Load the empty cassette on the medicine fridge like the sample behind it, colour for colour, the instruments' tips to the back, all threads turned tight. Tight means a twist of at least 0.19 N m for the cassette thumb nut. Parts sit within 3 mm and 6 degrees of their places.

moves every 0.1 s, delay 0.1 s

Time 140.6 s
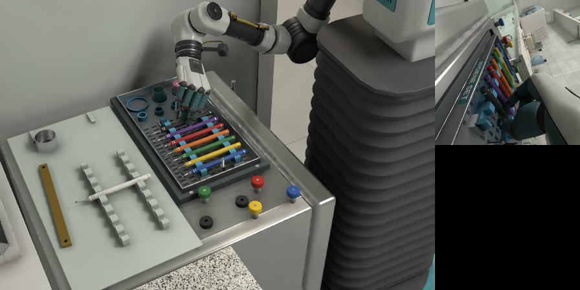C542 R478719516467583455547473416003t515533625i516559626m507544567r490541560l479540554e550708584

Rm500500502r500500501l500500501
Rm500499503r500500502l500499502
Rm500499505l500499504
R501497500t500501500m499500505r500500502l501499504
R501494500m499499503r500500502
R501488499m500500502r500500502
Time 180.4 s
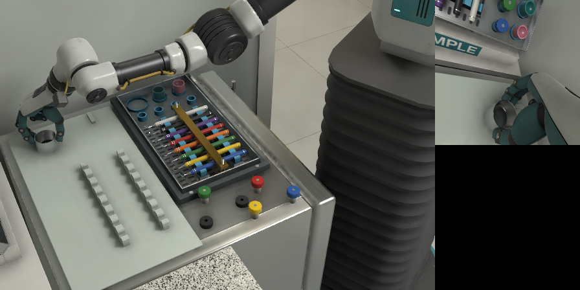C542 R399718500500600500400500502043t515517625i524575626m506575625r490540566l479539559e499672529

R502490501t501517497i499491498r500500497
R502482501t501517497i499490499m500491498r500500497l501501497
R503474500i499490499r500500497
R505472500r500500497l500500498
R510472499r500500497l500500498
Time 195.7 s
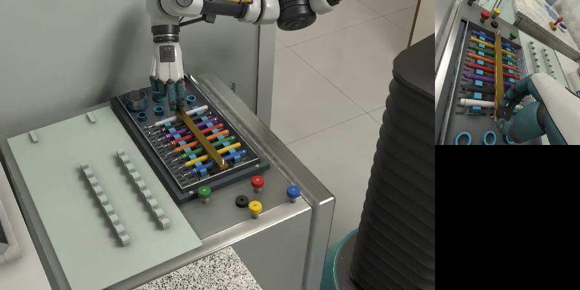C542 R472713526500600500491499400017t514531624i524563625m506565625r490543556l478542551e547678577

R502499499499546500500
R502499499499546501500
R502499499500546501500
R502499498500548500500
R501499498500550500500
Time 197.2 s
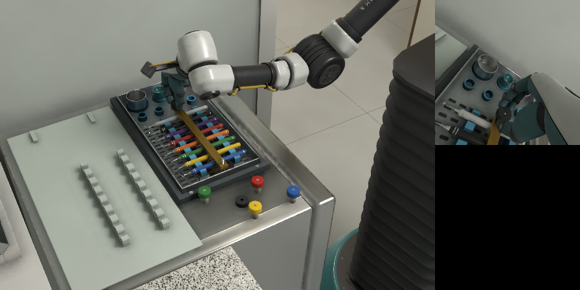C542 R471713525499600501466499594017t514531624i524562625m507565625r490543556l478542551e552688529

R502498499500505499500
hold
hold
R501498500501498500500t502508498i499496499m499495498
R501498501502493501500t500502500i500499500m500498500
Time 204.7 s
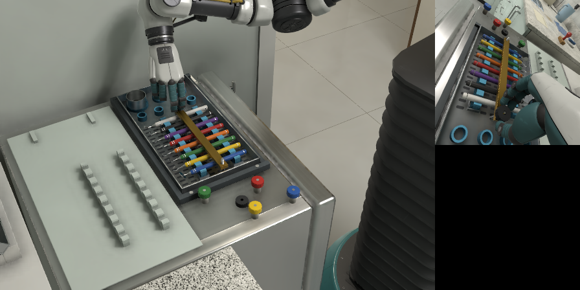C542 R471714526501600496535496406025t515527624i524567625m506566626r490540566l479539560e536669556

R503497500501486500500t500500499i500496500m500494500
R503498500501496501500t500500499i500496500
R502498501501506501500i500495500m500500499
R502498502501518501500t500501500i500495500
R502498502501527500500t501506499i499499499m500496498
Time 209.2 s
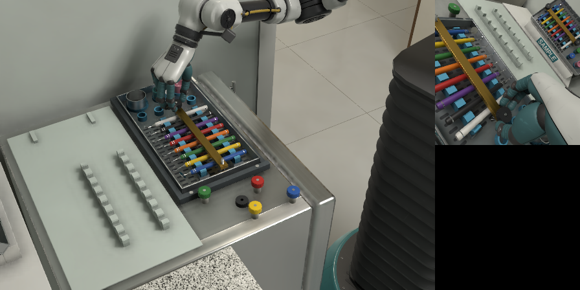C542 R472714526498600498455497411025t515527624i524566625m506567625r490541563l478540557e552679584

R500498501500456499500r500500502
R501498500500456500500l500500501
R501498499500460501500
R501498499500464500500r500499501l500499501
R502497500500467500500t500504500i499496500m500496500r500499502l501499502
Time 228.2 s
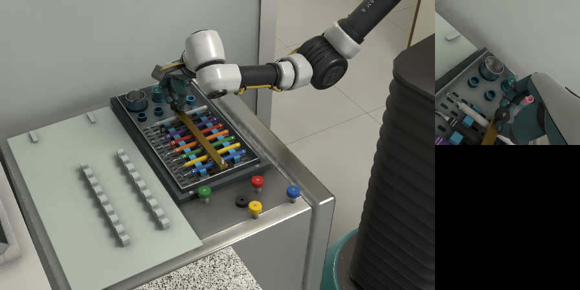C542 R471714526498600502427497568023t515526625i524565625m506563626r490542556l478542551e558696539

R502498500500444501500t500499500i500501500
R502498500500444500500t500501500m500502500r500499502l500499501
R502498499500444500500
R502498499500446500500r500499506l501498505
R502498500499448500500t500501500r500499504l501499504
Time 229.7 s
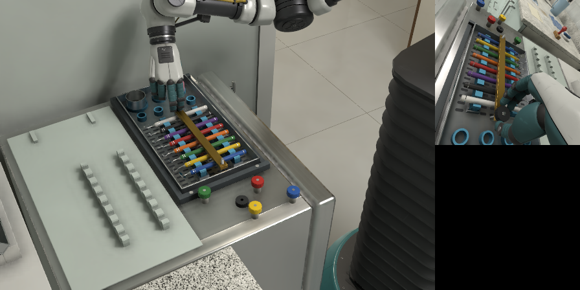C542 R471714526501600496528496404025t516526625i524566625m506567626r490540566l478539559e538672561

R503497500500475500500
R503498500501485500500t500501500i500495500m500494500
R503498500501495501500t500504499i500499500m500499500
R502498501501504501500t500510497i499496498m500497498r500500499l500500499
R502498502500517500500t500517495i499494498m500495497r500500497l500500497
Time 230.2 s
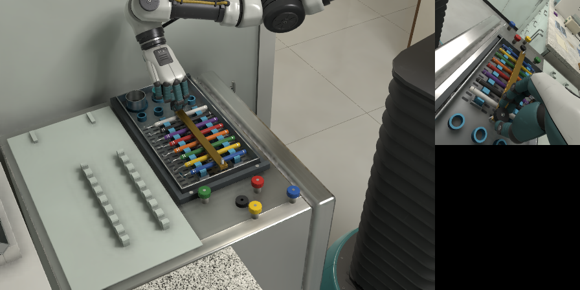C542 R471713525502600497549496413019t515528625i524563626m506561626r490540566l479539559e534666552

R502498501500526500500t501520494i499491497m500492496
R503498500500530500500t502518495r500500497l501500497
R502498500500533500500r500500497
R502498500500540500500t504517495l501501498
R502498500500544501500r500500497l500500498
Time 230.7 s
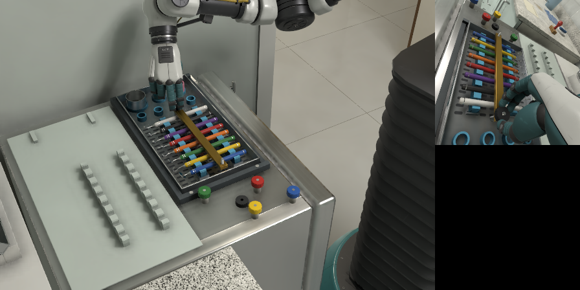C542 R471714526500600497495497400017t513530625i525562625m507562625r491540561l479540555e545677573

R502498500500545501500
R502497499499544500500t505518495r499500497l500500498
R502497499499544500500
R502498498500546501500
R502497498500547501500r500501499l500501499
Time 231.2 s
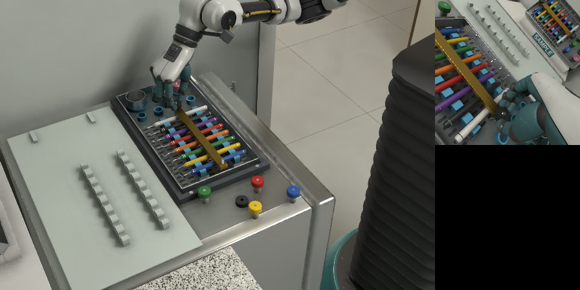C542 R471714526498600498424497435017t514530625i525562625m507562625r490540558l479540553e556684584

R501497498500549501500
R501498498500551501500
R501497498501554501500t505518495m499492497r500501499l500501499
R500497498501556500500
R500498498501557500500
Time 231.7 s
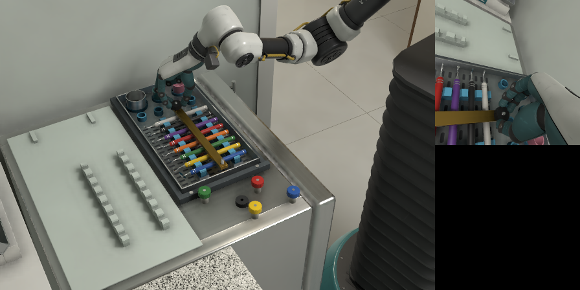C542 R471714526497600500403497523017t515530625i525562625m506561625r490541557l478542551e561698556

R500498499501557500500i498491497r500502499
R500497499501557500500
R500497499501556500500
R500497499501544501500
R500497499501526501500
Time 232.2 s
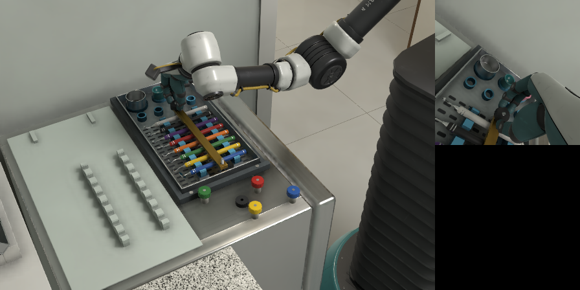C542 R471714526499600503463497593017t514530625i524562625m506561625r490543556l478542551e553689530

R501497500501513500500
R501497500t507519494
hold
hold
R500497500500498501500t505512497i498495499m500495498
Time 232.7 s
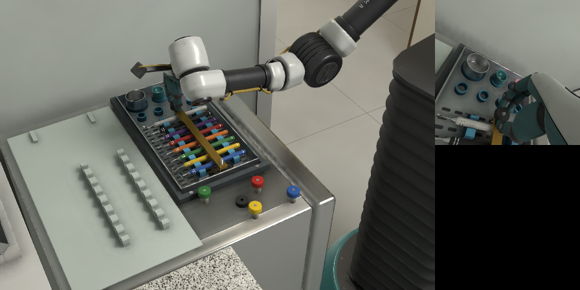C542 R471714526500600503474497596017t514530625i524562625m506561625r490543556l478542551e551686527

R500497500500493501500t501503500i500499500m500499500
R500497500500475500500t500498500i500501500m500501500
R500498500500457500500t500497500i501503500m500504500
R501498500500447500500t500497500i500504500m500504500
R502498500500445501500i500502500
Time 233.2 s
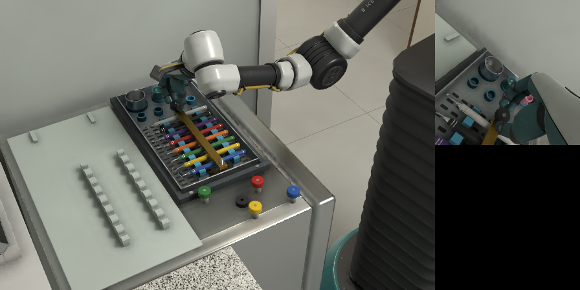C542 R471714526498600502427497569024t514526625i525565625m506565626r490543556l478542551e558696539

R502498500500446501500
R502498500500445500500
R501498500500445500500m500501500r500498504l501498502
R501499500499445500500t500501499l501497503
R502501499499447500500i499500500r500498507l500498505
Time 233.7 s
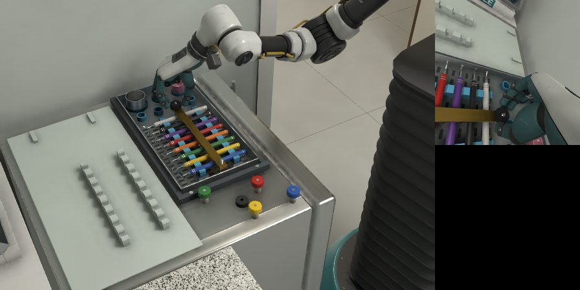C542 R471714526497600500403497476026t514525625i524566625m506567626r490541559l479540553e560694572

R502502499499450500500t501507499i499496500m500495499r500499507l500499507
R501501500499463500500i499495500m500494500
R500499500499478500500i500494500m500494500
R501498500t500502499i500498499m500498499
R501498500499502499500t500515496i499494498m500494497r500500499l500501499
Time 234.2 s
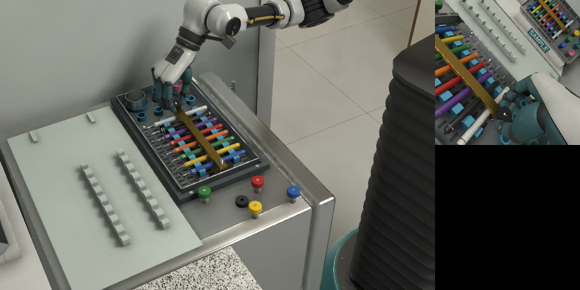C542 R471715525497600498431496427019t516528625i524562626m506563626r490540566l479539560e556683585

R501499500499518499500t501526490i498489496m499489494r500500497l501500497
R501499500500535500500l501500497
R501498500501545500500m500488495r500500497l501501497
R500498500501548500500t504526490i498488496m500487494r500500497l501500497
R499498500501548501500t507527489i497487495m500485493l500500498
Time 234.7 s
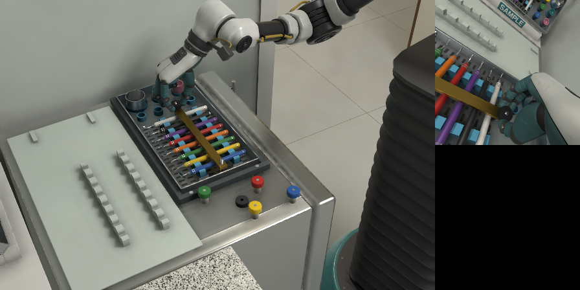C542 R471715525497600499403497478015t511531623i524560625m506564625r491540561l479540555e561694572

R499498501501547501500t509528488m499484492r500500497l500500498
R500498502501537500500t512529488l500500498
R500498503501524500500t515529488i497490496r499501497l500501498
R501498503501511500500t518529488m499483492l500501498
hold
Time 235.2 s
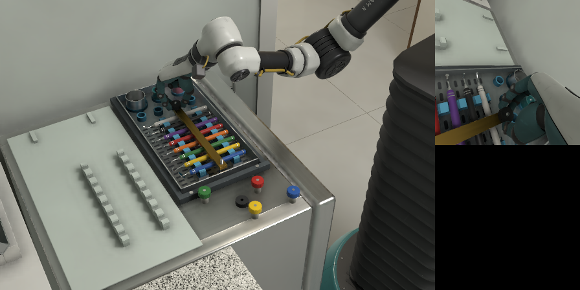C542 R471715525496600501405496531014t507532623i524560625m506563625r490541557l479540552e562699552

Rt518529488i497488495m499485493r500501499l500501499
hold
R501498501500501500500t514526491i497488496m499487495
Rt506511497i499495498m500495498
Rt499499500i500501500m501501500r500499500l500499500
Rt499498500i500502500m501503500
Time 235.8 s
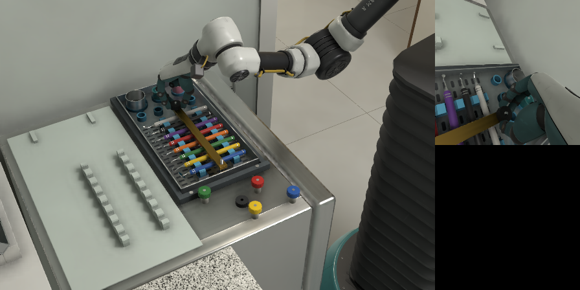C542 R471715526496600501405496532016t509531624i524561625m506563625r490542557l478541551e562699552

R501498500t500497500i500504500m500504500
hold
Rm499500500
Rm500499500
Rt503499500r500500503l501499502
Rt504499500m500501500r500499504l501499505
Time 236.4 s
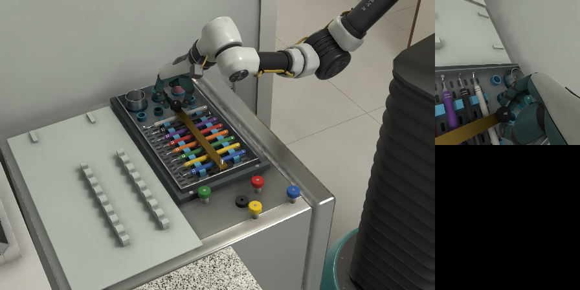C542 R471715526496600501405496532023t509527624i524565625m506565625r490541557l478540551e562699552

Rt504500500i500501500m500501500r500500507
Rr500501504l500500503
Rr500500502l500500502
Rr500500501
hold
hold
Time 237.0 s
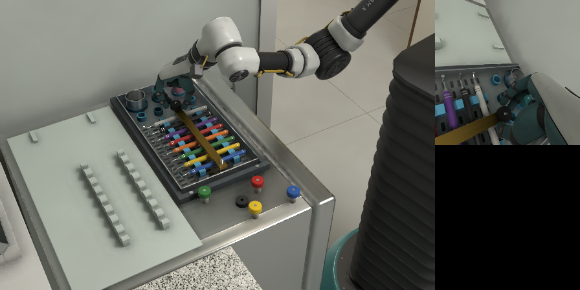C542 R471715526497600501405496532025t513526624i524566625m506566625r490540564l478539557e562699552

R501499500
hold
R501498500
Rt501500500
Rt501500501
R501498500500499500500
R501498500500497500500
R501498500500491500500t501501500
R501498500500477500500
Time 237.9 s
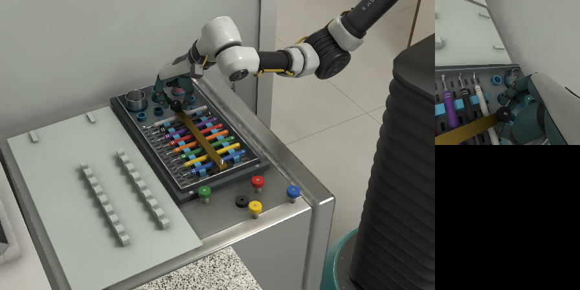C542 R471715526497600501404497529025t514526625i524566625m506566625r490540564l478539558e562699554

R501498500500465500500t501502500
R501498500500460500500
R501498500500459500500
R501497500499458500500t499501499
R502497499499463501500t500502499i499496500m500496500r500500502l501500502
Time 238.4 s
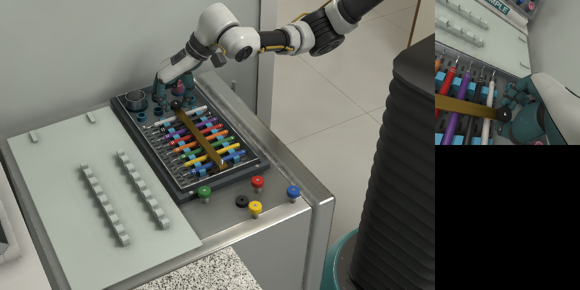C542 R471715526497600500406497466024t515527625i524566625m506566625r490540564l478539558e559691577

R501497499499474501500
R501498499499486500500t501500500i500496500m500496500
R501498499499497500500i500496500m500496500
R501498500500508500500i500501500m500501500
R501498500500523500500t500511498i499497499m500497499r500500499l500500499
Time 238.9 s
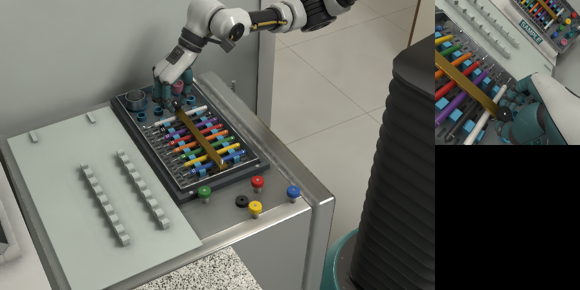C542 R471715526497600498420496440021t516526624i524562625m506562625r490540566l479539559e558686582

R501498500500535500500t501522493i498491497m500492496r500500497l500500498
R501498499500540500500t503531488i498486495m499486493l500500497
R500498499501542500500t505529489r500500497
R500498500501541500500t507529489i498486495m499484493r500500497l501501498
R500497500501536501500t510529489r500500497l501501498
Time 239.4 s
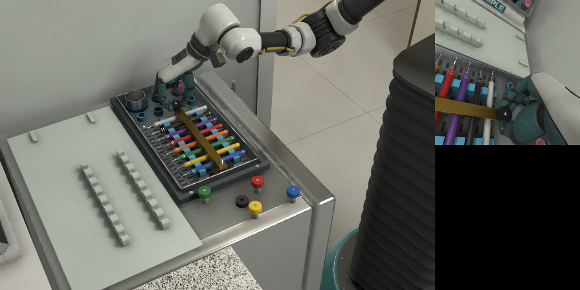C542 R471715525497600499400497499015t509531623i524559624m505562625r490540562l479539556e562698562

R501497501501526500500t514529489i497489496r500500497l500501498
R501497501501516500500
Rt519528489m500484492r500501497l500500498
hold
Rt519529488i496489495l500501498
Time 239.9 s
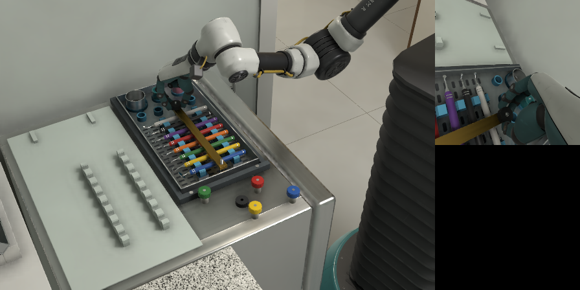C542 R471715525497600501405497532014t506531623i525558624m507562625r491541558l479540553e562699552

Rt519529488i496488495r499501498
hold
Rt515526490i498488495m498488494l500501499
R501498499500499500500t507511497i499495498m499495498r500500501l500500499
R501498499500496500500t500499500i500501500m500501500l500499501
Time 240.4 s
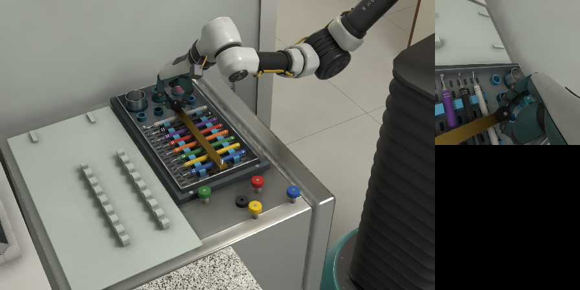C542 R471715526497600502405497532015t509530623i524561625m507560624r490542556l478542551e562699552

R501498499500484500500t500497500i500503500m501503500
R501498499499470500500t500496500i500504500m501504500
R502498500499461500500
R502498500500459500500i500501500m500502500
R502498500500459500500t501499500r500499501
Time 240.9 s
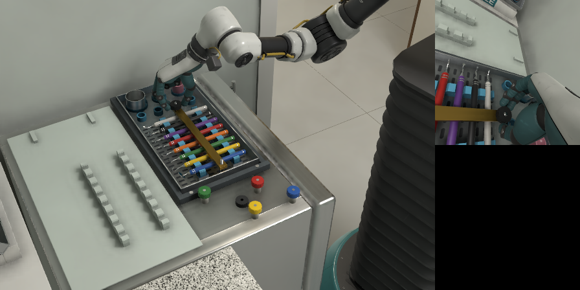C542 R471715526497600500402497480024t509526623i524565625m508565625r490542557l478541552e561694571

R501497499499460500500t506504501i500498501m498497501r500499509l501498507
R501497499499468500500t506505501i500497501
R501498500499480500500i499496500m499496500r500500506
Rt502500500i499494500m500495500
R502498499499501500500i500498500m500497500
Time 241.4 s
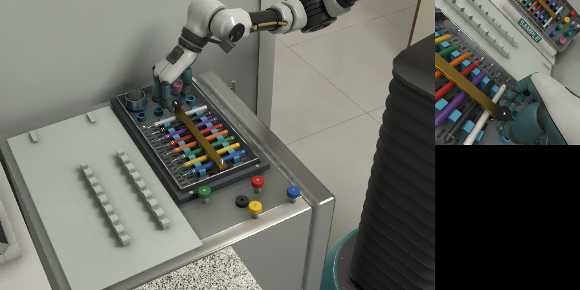C542 R471715526498600498422497438019t514528625i524563626m506562626r490540566l479539559e557685583

R502499499500516500500t502512497i499494498m500496498r500500499
R502499499500530500500t503524492i498489495m499492495r500500497l500501498
R502499499500539500500t505534487i497484494m499486493l501500497
R501498499500542501500t507532487m499486493r500500497l501501497
R500498500501541500500t510530488i497486495m499485493r500500497l501501498
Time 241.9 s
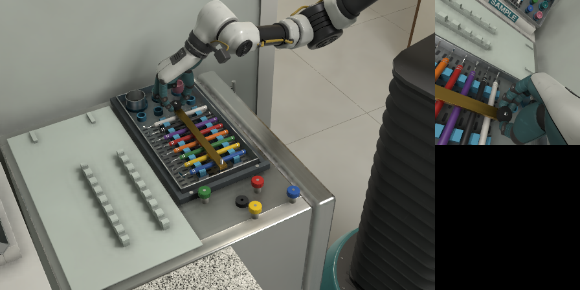C542 R471715525497600499401496484014t506531623i524559625m506562625r490540563l479539557e561695570

R500498501501541500500t514530488m499484492r500500497l500500498
R501497501501533500500t517529489r500500497l500500498
R501497501501521500500t520529489l500500498
R501497501501511500500t522529489i497488495r500501497l500501498
hold
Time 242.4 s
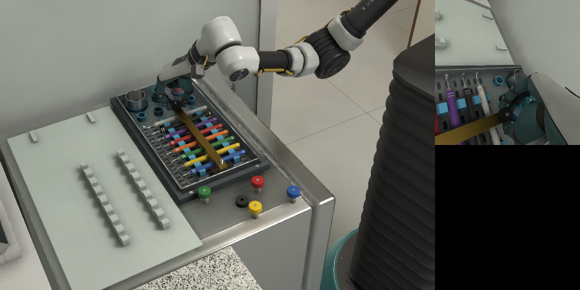C542 R471715525497600501405497531013t505532623i524557625m505562625r490541559l479540553e562699552

Rt521530488m500483492l500501498
Rr500501498
Rt516527490i497490496m499486494r500501499
Rt506512497i498495498m499494497
Rt499499500i500501500m499500500r500499501l500500501
R501498502t499497500i500503500m500503500
